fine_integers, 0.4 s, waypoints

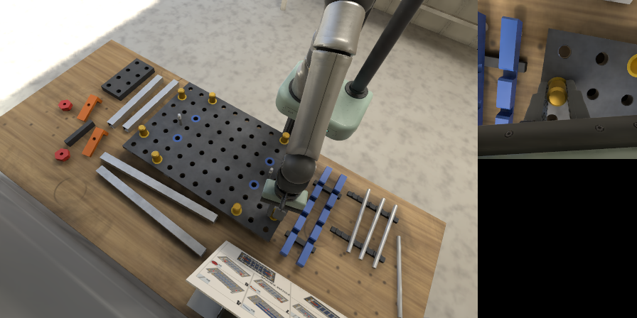R 548 116 58, 18 4 -98, 24 -97 0, 23. Base. Camera 838 110 807, -45 -21 -87, -52 85 7
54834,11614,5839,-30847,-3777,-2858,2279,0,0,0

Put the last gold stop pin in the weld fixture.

54765,11547,5725,-30835,-3669,-2705,0,2,70,2
